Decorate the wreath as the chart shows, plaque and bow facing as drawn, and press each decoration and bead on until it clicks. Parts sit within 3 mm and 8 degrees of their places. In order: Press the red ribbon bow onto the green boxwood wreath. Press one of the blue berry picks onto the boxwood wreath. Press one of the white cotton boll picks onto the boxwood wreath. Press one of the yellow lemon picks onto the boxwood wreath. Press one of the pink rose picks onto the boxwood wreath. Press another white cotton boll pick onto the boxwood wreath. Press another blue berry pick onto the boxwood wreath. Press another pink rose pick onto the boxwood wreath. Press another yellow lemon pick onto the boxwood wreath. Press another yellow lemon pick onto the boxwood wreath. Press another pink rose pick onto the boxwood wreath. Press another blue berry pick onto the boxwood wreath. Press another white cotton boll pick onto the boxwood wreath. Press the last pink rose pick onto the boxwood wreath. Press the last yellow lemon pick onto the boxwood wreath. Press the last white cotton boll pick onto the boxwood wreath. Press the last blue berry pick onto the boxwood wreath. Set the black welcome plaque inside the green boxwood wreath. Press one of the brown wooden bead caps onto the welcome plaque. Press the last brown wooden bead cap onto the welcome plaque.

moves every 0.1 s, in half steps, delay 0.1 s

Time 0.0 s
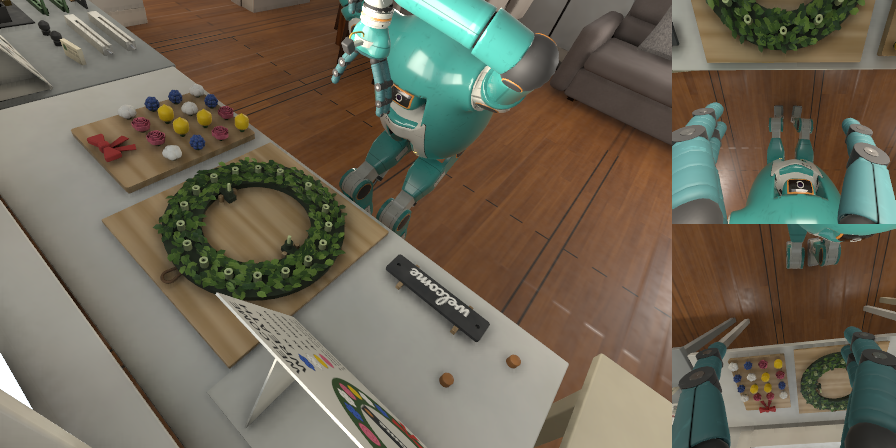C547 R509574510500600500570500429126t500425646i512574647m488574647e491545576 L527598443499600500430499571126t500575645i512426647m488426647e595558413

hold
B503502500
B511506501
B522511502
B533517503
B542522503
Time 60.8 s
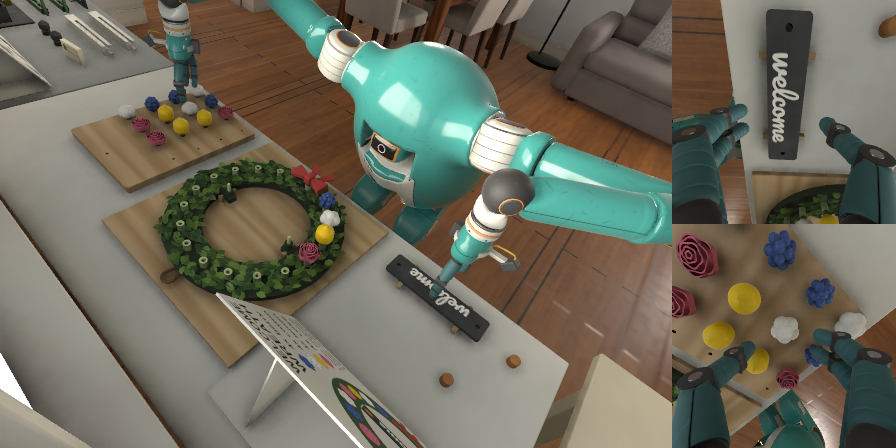C547 R420638482500600500494500600063t500459645i512540646m488539646e462581544 L578640352500600500433500426080t500549646i512452647m488452647e653582349

R498540500t500505500i500495500m500495500
R498544498t500505500i500495500m500495500
R500538500t500505500i500495500m500495500
R500530500t500505500i500495500m500495500
R500520500t500505500i500495500m500495500
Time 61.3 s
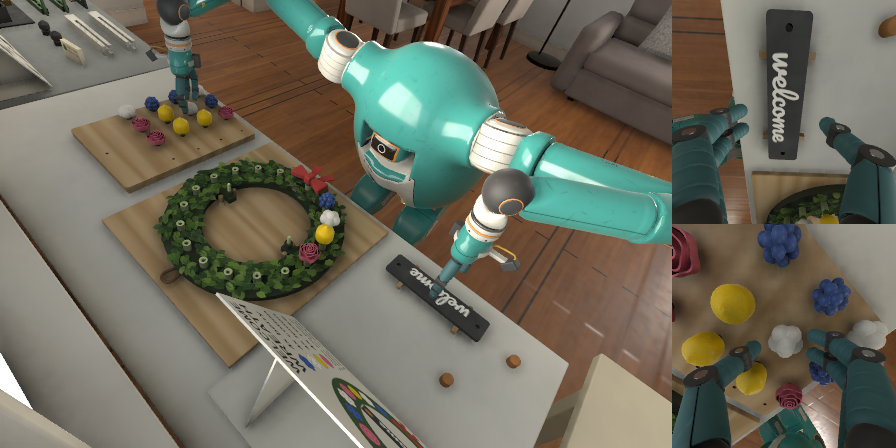C547 R419648482500600500494500600047t500467645i512532646m488532646e461581543 L578640352500600500433500426080t500549646i512452647m488452647e653582349

R500512500t500505500i500495500m500496500
Rt500505500i500495500m500496500
Rt500499500i500495500m500501500
Rt500499500i500499500
Rt500504499i500499500m500497500
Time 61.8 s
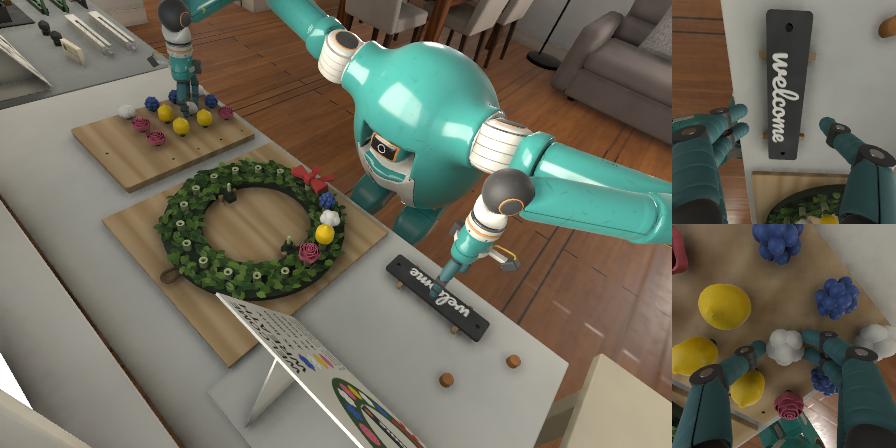C547 R419650482500600500494500600040t500470646i512526647m488529647e461581543 L578640352500600500433500426080t500549646i512452647m488452647e653582349

Rt500509498i500497499m500494499
Rt500511498i500495499m500493499
R500498500t500508498m500495499
R500488500m500494499
R500472500
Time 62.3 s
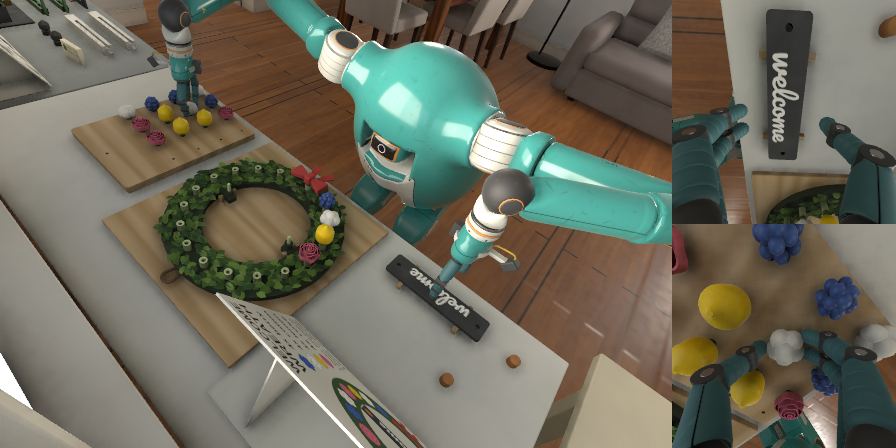C547 R419650482500600500494500600037t500473645i512526647m488528647e461581543 L578640352500600500433500426080t500549646i512452647m488452647e653582349

R502444496i500494498
R507422489t500508498
R520416470500498500500m500493498
R532420450500496500500t500509498i500494499
R541438430502492500500
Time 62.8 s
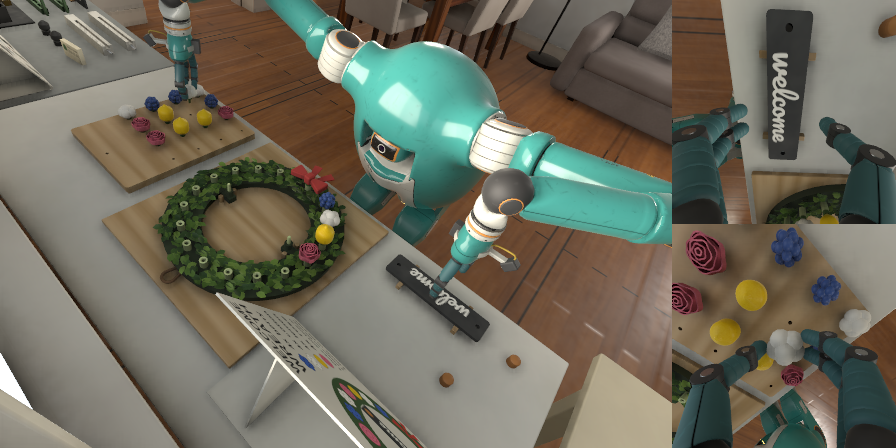C547 R422632477500600499493501600037t500473645i512526646m488528646e460580541 L578640352500600500433500426080t500549646i512452647m488452647e653582349

R548454419502490500500
R553470412500490498500m500493499
R555482410500492498500
R556492408500490500500
R558496408500490500500e467490423
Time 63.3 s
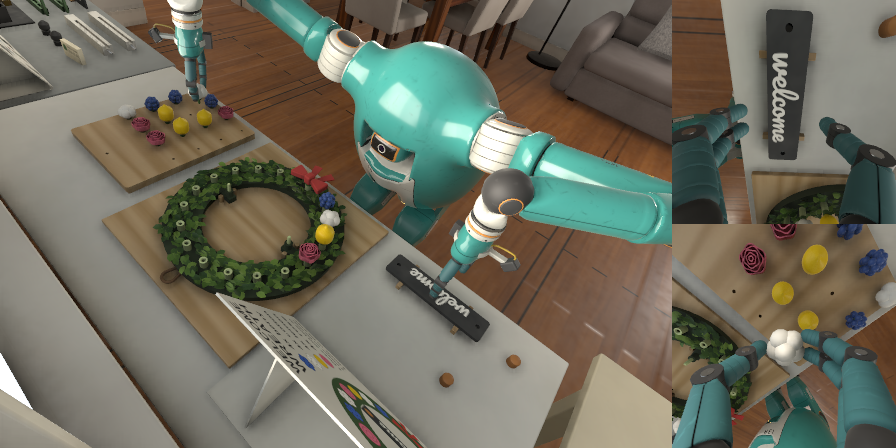C547 R436622454500600500485500599037t500473645i512526646m488528646e449580524 L578640352500600500433500426080t500549646i512452647m488452647e653582349

R556498408500490498500e472486418
R556498408500490500500e477486412
R556502408500490500500
R556500408498490500500
R558500408498490500500
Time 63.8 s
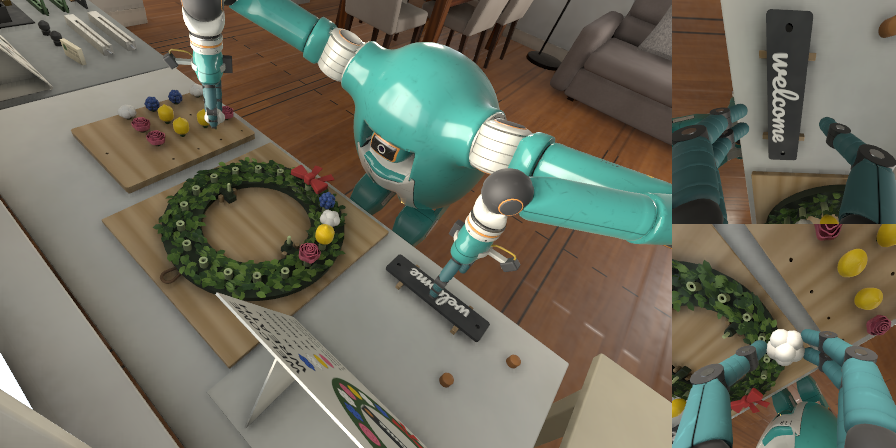C547 R452622428499600501475499597037t500473645i512526646m488528646e442577499 L578640352500600500433500426080t500549646i512452647m488452647e653582349

R558500408500492500500
R556498406500492500500
R554498408498490500500e516488401
R556500408498490500500
R555500410498490500500
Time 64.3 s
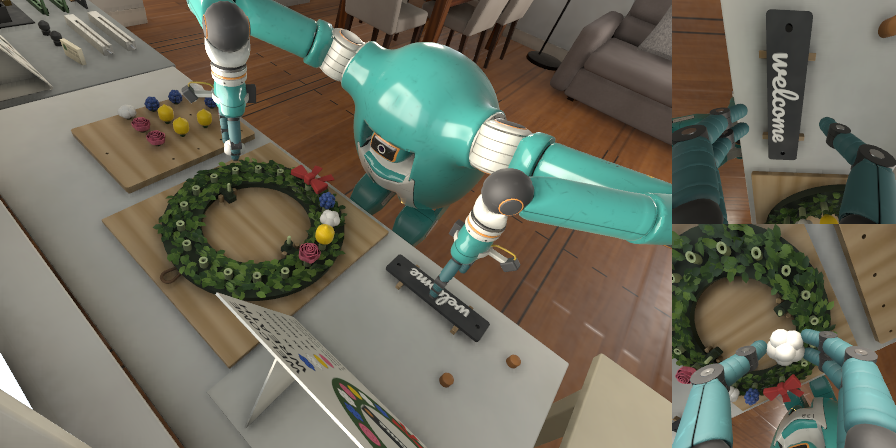C547 R468622403500600501467499594037t500473645i512526646m488528646e445575470 L578640352500600500433500426080t500549646i512452647m488452647e653582349

R556502408498490500500
R558500408498490500500
R558500408500490500500
R556498408500490500500
R556500408498490500500
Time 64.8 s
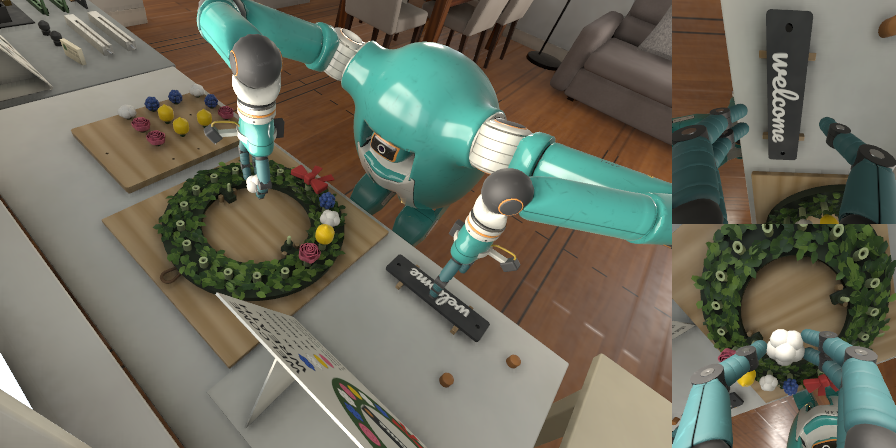C547 R484622377500600501458499591037t500473645i512526646m488528646e458575443 L578640352500600500433500426080t500549646i512452647m488452647e653582349

R555502410498492500500
R551506416498494502500
R545510427498496502500
R530514451
R513516473498498500500
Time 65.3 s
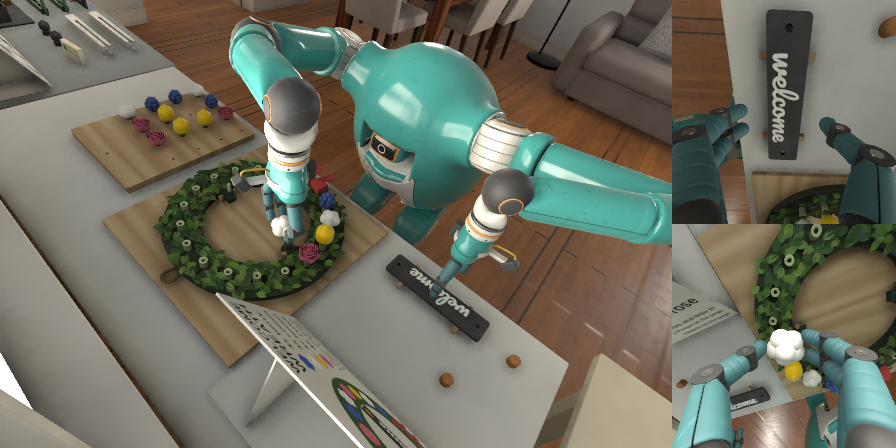C547 R498624355500600501452499588037t500473645i512526646m488528646e477577425 L578640352500600500433500426080t500549646i512452647m488452647e653582349

R503510488
hold
R500500500
hold
hold
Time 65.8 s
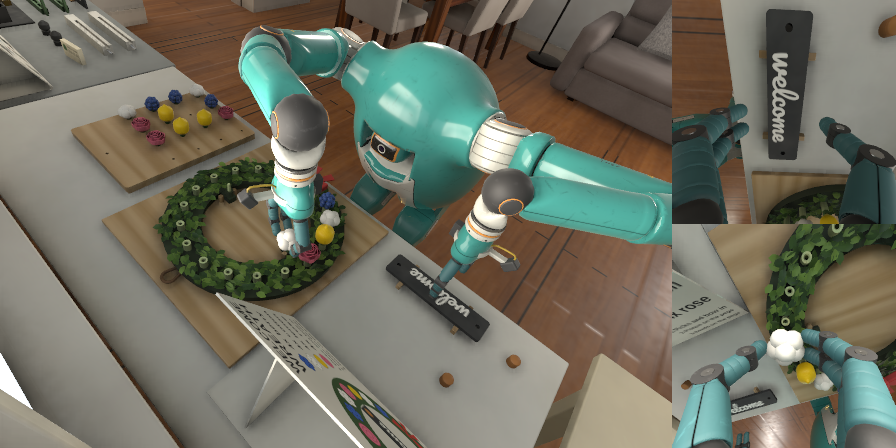C547 R499625353500600500452500588037t500473645i512526646m488528646e479578424 L578640352500600500433500426080t500549646i512452647m488452647e653582349

R500514500
R500528500
R498546500
R498556500e488522502
R500552500e490520501
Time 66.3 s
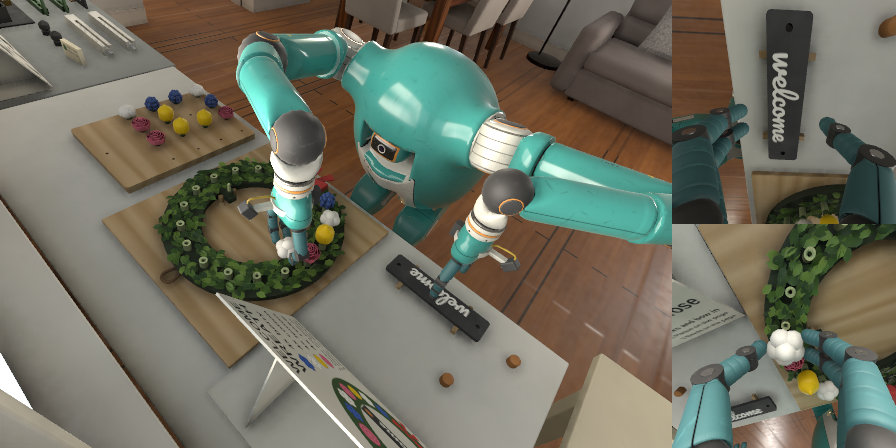C547 R499633353500600500452500588037t500473645i512526646m488528646e477581424 L578640352500600500433500426080t500549646i512452647m488452647e653582349

R500540500e492516503
R500532500
R500528500
R500518500
R500506500
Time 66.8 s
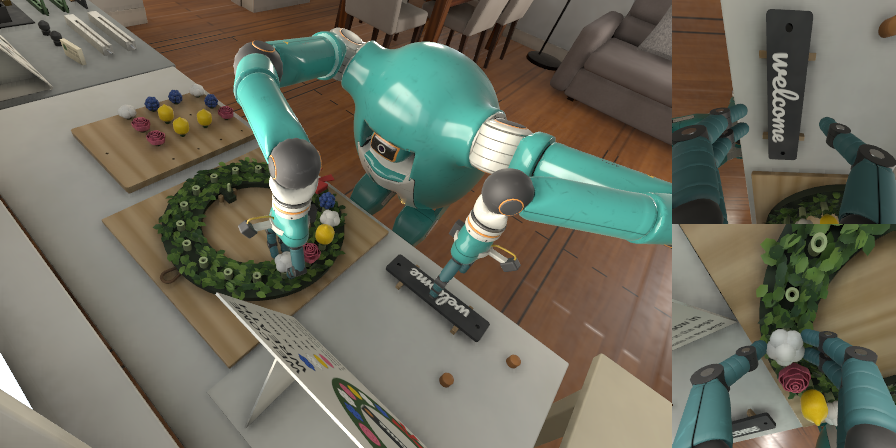C547 R499643353500600500452500588037t500473645i512526646m488528646e475586424 L578640352500600500433500426080t500549646i512452647m488452647e653582349

hold
hold
R500504500t500516495i500488497m500486497
R500510500t500526489i500480493m500479493
R500514500t500530487i500477492m500475492
R500514500t500530487i500476492
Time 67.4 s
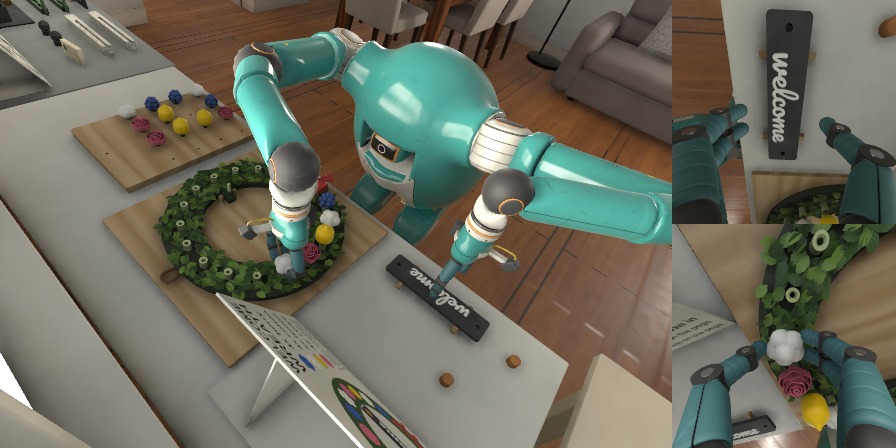C547 R499644353500600500452500588035t500474645i512525646m488528646e475587424 L578640352500600500433500426080t500549646i512452647m488452647e653582349

R500518500m500475492
R500522500
R500522500i500476492
hold
hold
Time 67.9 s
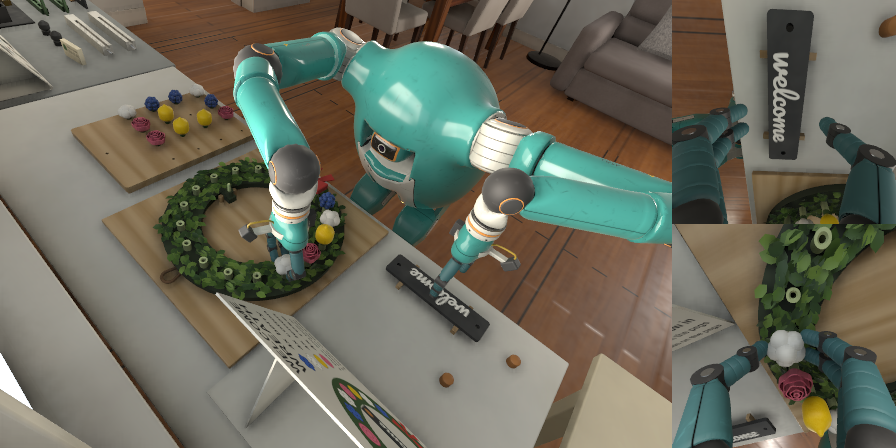C547 R499645353500600499452501588034t500475644i512525646m488528646e475587424 L578640353500600500433500426080t500549646i512452647m488452647e653582349

R500510500t500515495i500488497m500487497
R500500500t500499500i500499500m500499500
R500496500t500499500i500501500m500501500
R500494500t500498500i500502500m500502500
R500484500t500497500i500503500m500503500
R500470502t500492500i500508500m500507500
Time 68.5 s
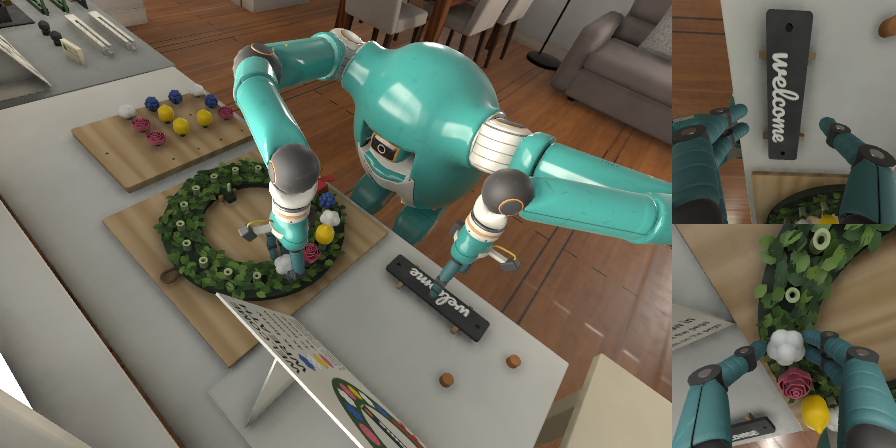C547 R499643353500600500452500588041t500471645i512529647m488531647e475586424 L578640352500600500433500426080t500549646i512452647m488452647e653582349

R493448509t500490501i500510500m500508500
R483434520500502500500i500507500m500505500
R464442546
R445460568500504500500
R434478580500506500500
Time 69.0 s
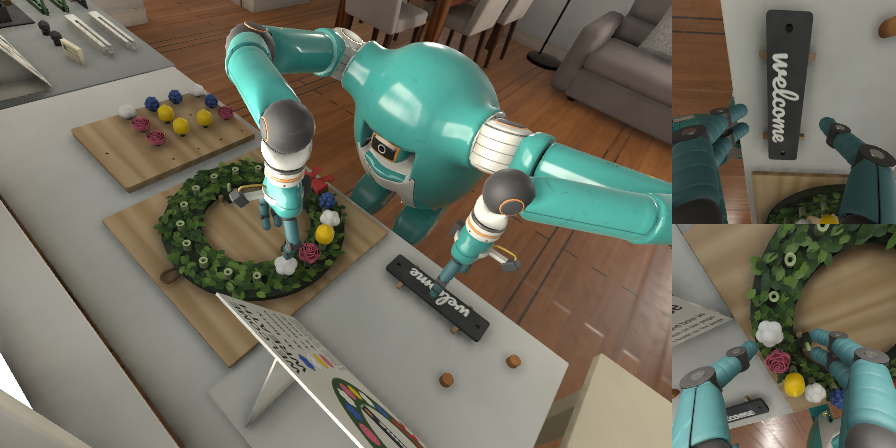C547 R491629362500600499453501588058t500462646i512537647m488537647e466579433 L578640352500600500433500426080t500549646i512452647m488452647e653582349

R433490584502506500500
R433496582502506500500
R433498582502508498500
R433500582502508498500e451500589
R433500582502506500500e459498590
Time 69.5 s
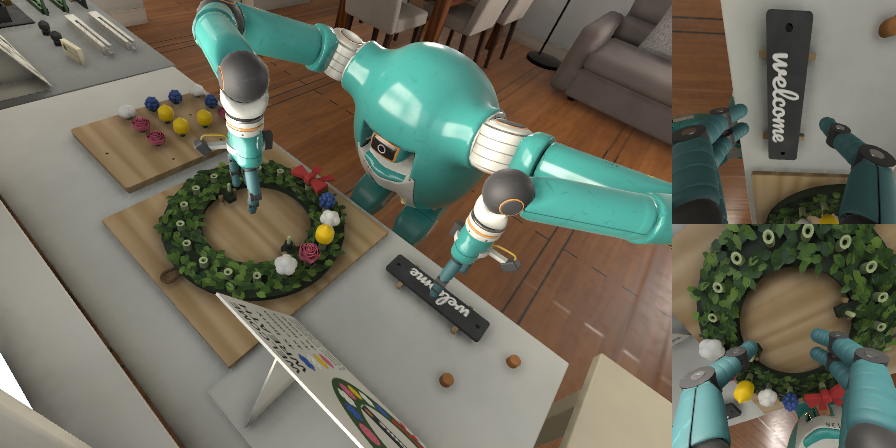C547 R473628385500600499460501591058t500462646i512537647m488537647e449578457 L578640352500600500433500426080t500549646i512452647m488452647e653582349

R435502583502506500500e464500592
R433502582500508500500e471502591
R433500582500508500500e477504592
R433500582502506500500e485502589
R433500582502508500500
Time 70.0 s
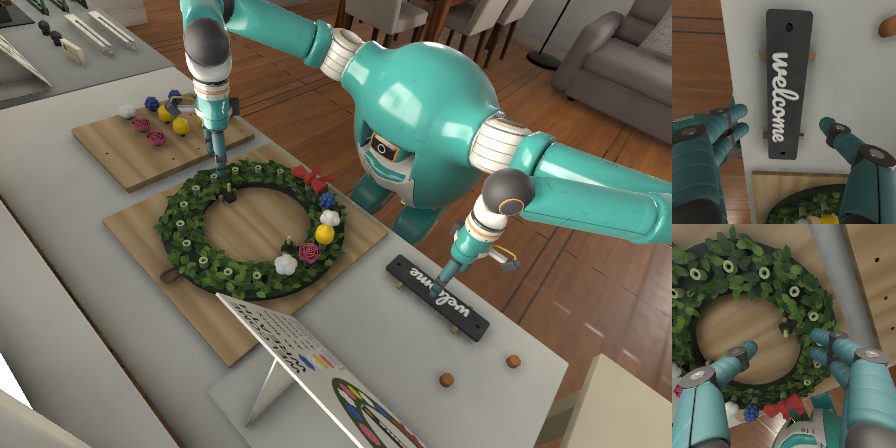C547 R454628408500600499466500594058t500462646i512537647m488537647e442579482 L578640352500600500433500426080t500549646i512452647m488452647e653582349

R433500582500508500500
R433500582500506500500
R433500582502506500500
R433500582502508500500
R433500582500508500500
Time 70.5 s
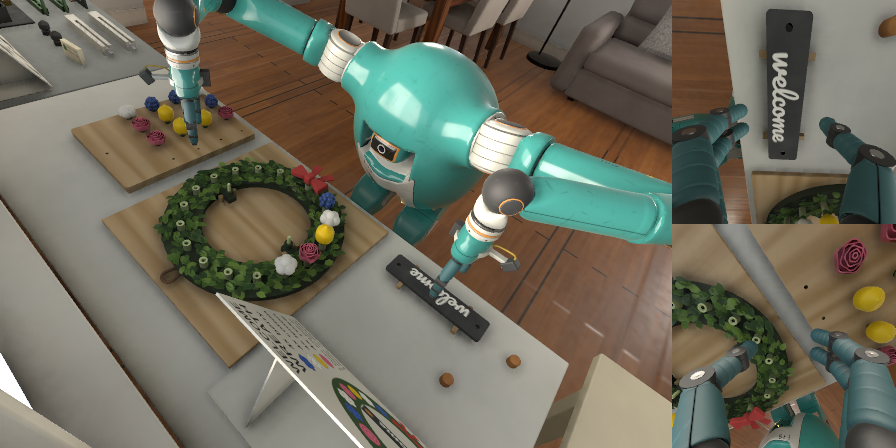C547 R437628429500600500471500596058t500462646i512537647m488537647e442580501 L578640352500600500433500426080t500549646i512452647m488452647e653582349

R433500582500508500500
R433500582500508500500
R433500582500508500500
R433500582500506500500
R433502582502506500500
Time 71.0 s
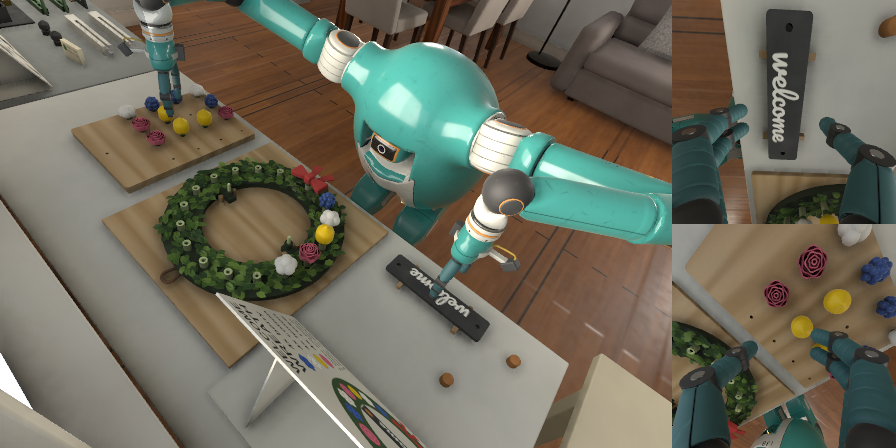C547 R417628454500600499479501598058t500462646i512537647m488537647e447582522 L578640352500600500433500426080t500549646i512452647m488452647e653582349

R433502582502508502500
R435504583500508502500
R436510581500506500500
R443524572500504500500
R453536557500504502500
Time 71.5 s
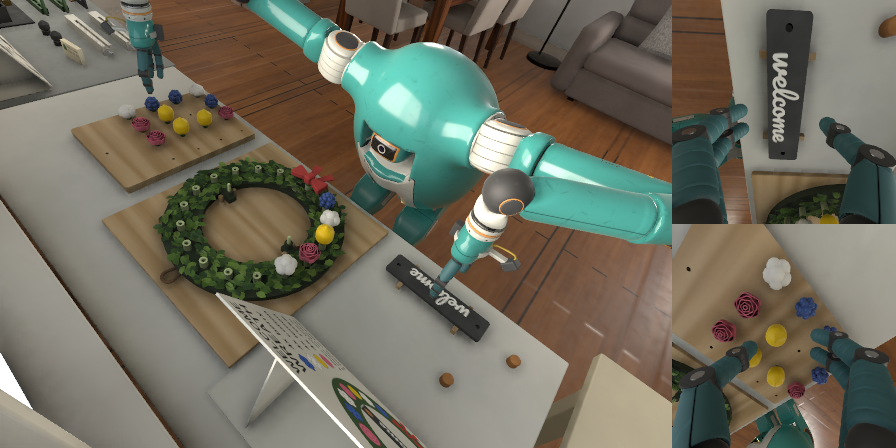C547 R399631476501600499485501599058t500462646i512537647m488537647e451582530 L578640352500600500433500426080t500549646i512452647m488452647e653582349

R472536535
R488530515
R498516504
hold
R500500500
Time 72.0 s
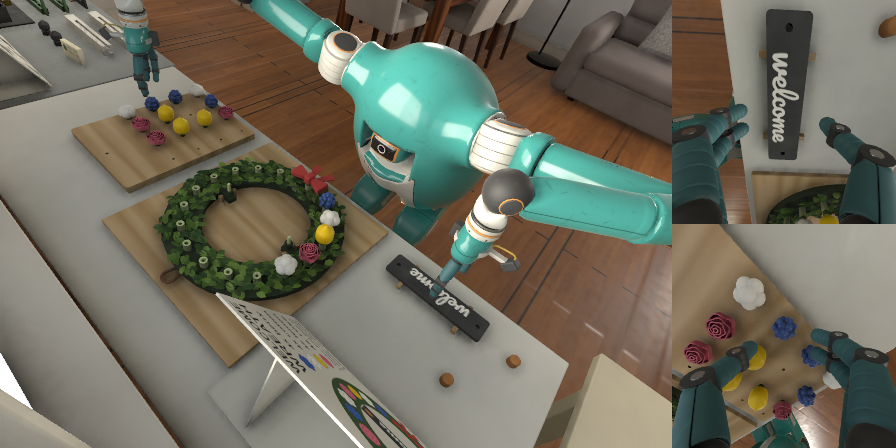C547 R395637481500600499486501599058t500462646i512537647m488537647e452583531 L578640352500600500433500426080t500549646i512452647m488452647e653582349

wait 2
R500514498t500504500i500496500m500496500
R498528498502500500500t500505500i500495500m500495500
R498538498t500505500i500495500m500495500
R498544498t500505500i500495500m500495500
R500540498t500505500i500495500m500495500
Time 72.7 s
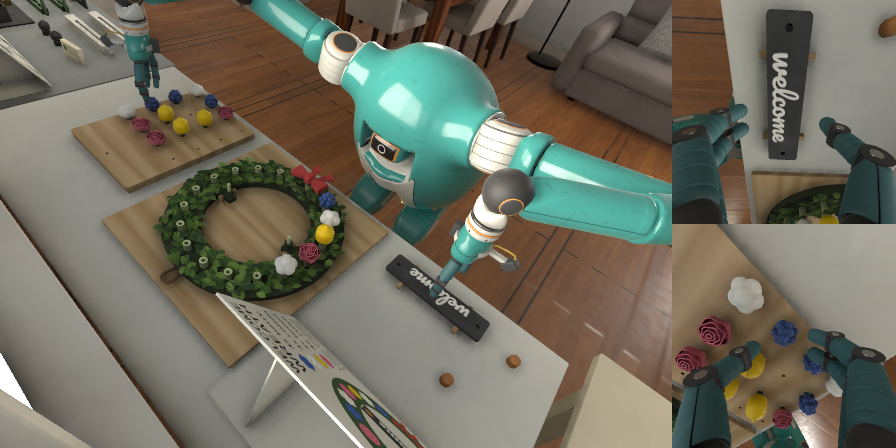C547 R395643480500600500486500599049t500466646i512533647m488533647e451584530 L578640352500600500433500426080t500549646i512452647m488452647e653582349

R500530498t500505500i500495500m500495500
R500518500t500505500i500495500m500495500
R500510500t500505500i500495500m500495500
Rt500505500i500495500m500495500
R500502500t500505500i500495500m500495500
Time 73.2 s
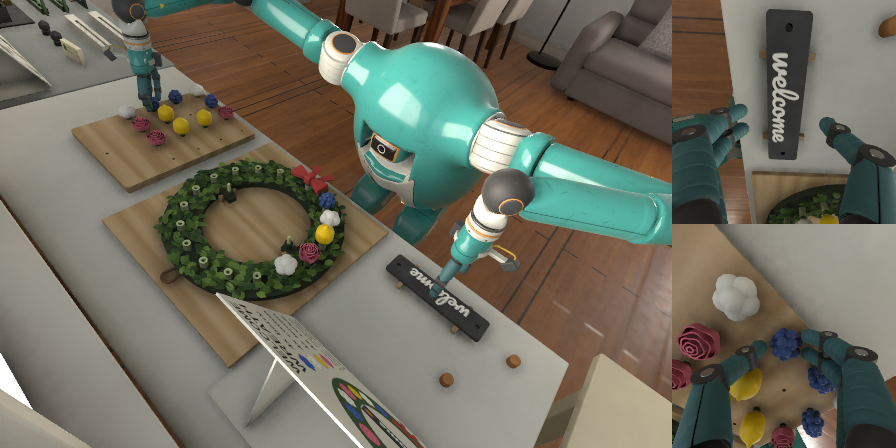C547 R395650480500600500486500599034t500474646i512525647m488526647e451584530 L578640352500600500433500426080t500549646i512452647m488452647e653582349

Rt500505500i500495500m500495500
Rt500502499i500499499m500498499
Rt500506498i500496499m500496499
Rt500509497i500494498m500494498
R500498500m500493498
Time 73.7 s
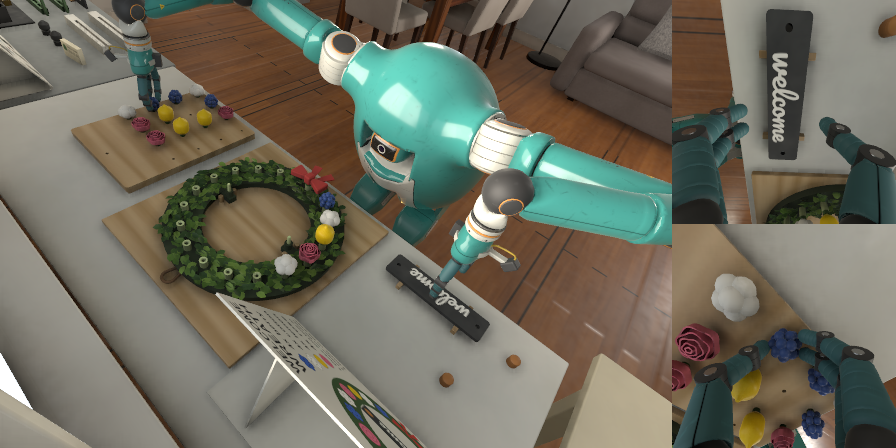C547 R395650480500600500486500599030t500476646i512523647m488524647e451584530 L578640352500600500433500426080t500549646i512452647m488452647e653582349

R500488500t500509497i500493498m500492498
R500472500
R502446498
R507424491
R520416472
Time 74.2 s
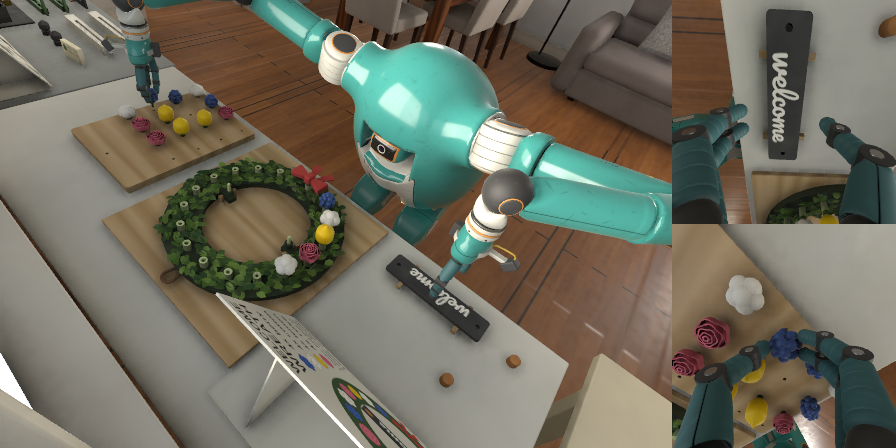C547 R396638479500600500486500599029t500477645i512523646m488523647e451583530 L578640352500600500433500426080t500549646i512452647m488452647e653582349

R532422454
R544438435500498498500
R552454422
R557470416
R559480415e483492458
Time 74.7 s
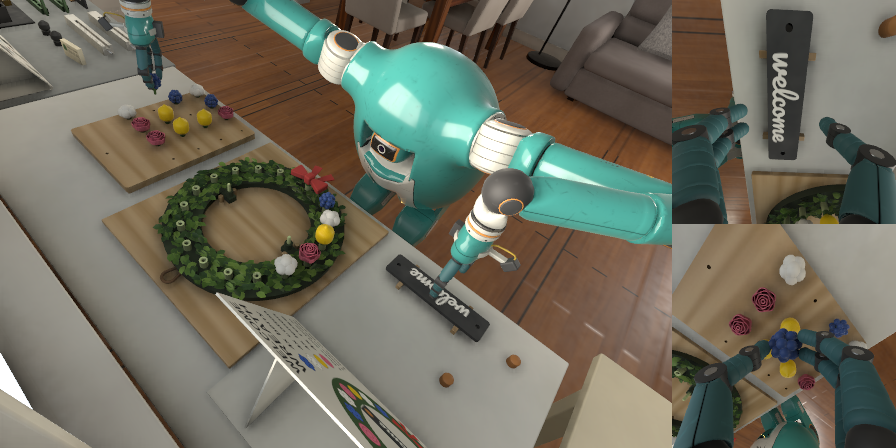C547 R408623461500600500485500599029t500477645i512523646m488523647e447582523 L578640352500600500433500426080t500549646i512452647m488452647e653582349

R559490413e482494451
R559494413
R559500413
R559500413
R561500413
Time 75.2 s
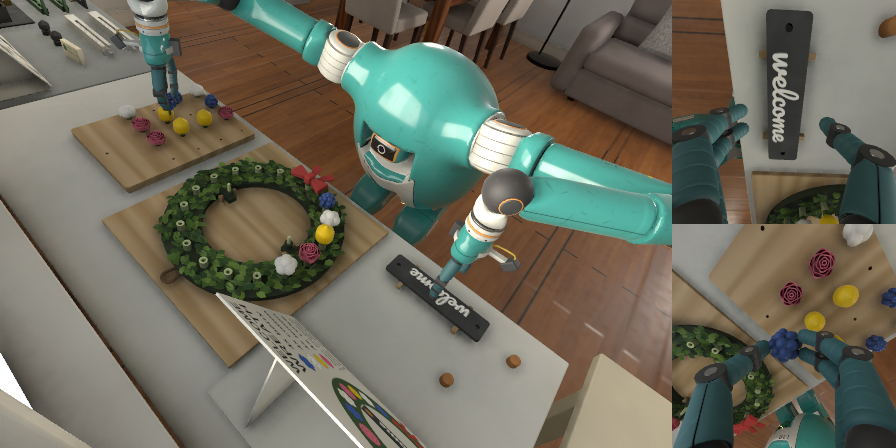C547 R425621437500600500485500599029t500477645i512523646m488523647e442582508 L578640352500600500433500426080t500549646i512452647m488452647e653582349

R559500413
R559500413e492494418
R559500411e498490419
R559500413500500500500
R561500413
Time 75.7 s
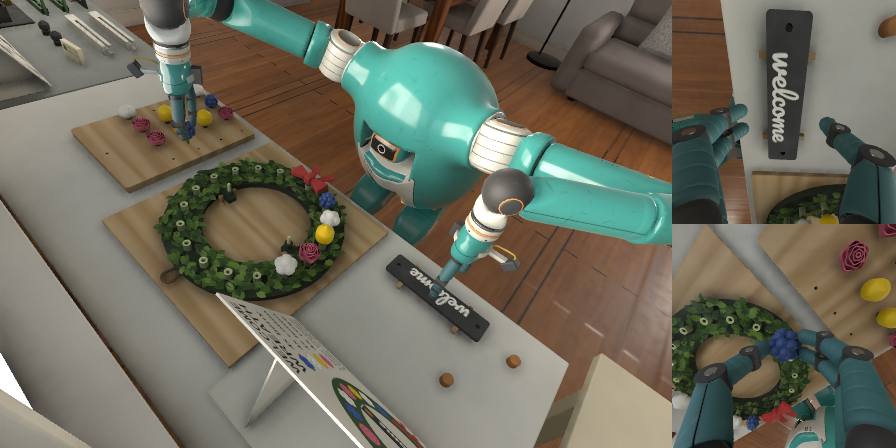C547 R442621413500600500485500599029t500477645i512523646m488523647e441581486 L578640352500600500433500426080t500549646i512452647m488452647e653582349

R559500413
R559500413
R559500413
R559498413
R561500413
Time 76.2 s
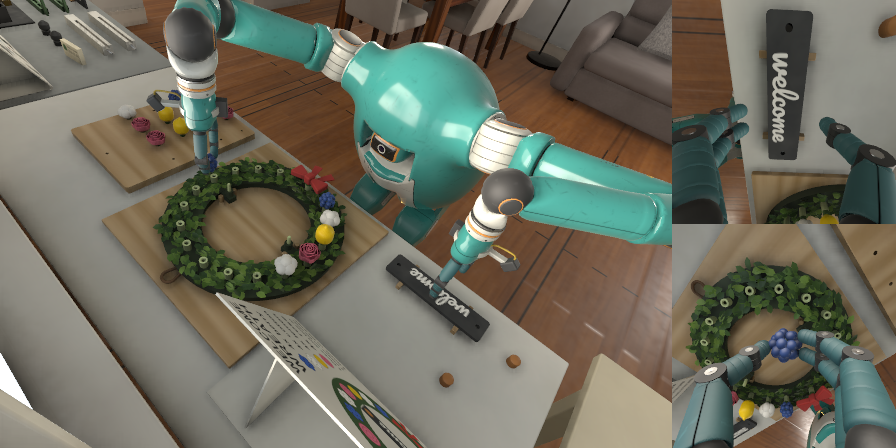C547 R458621389500600500485500599029t500477645i512523646m488523647e447581461 L578640352500600500433500426080t500549646i512452647m488452647e653582349

R561500413
R559500413e555488412
R559500411
R559500413
R559500415
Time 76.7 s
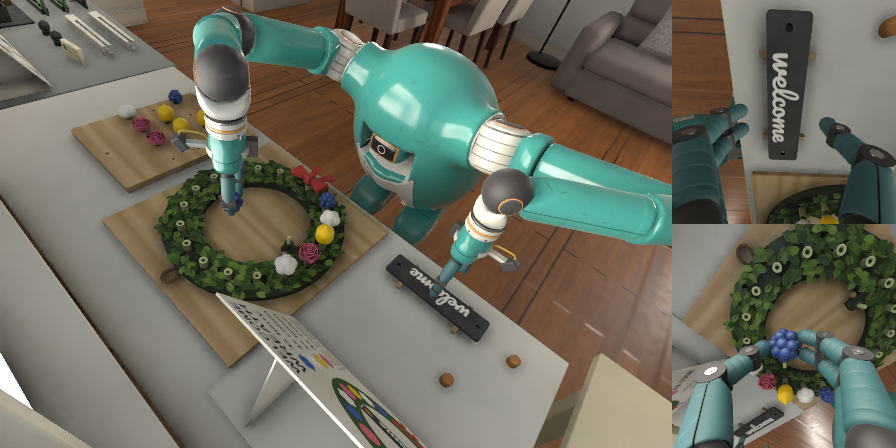C547 R475621364500600500485500599029t500477645i512523646m488523647e463579436 L578640352500600500433500426080t500549646i512452647m488452647e653582349

R554506420
R549510429
R532514452
R517516474
hold
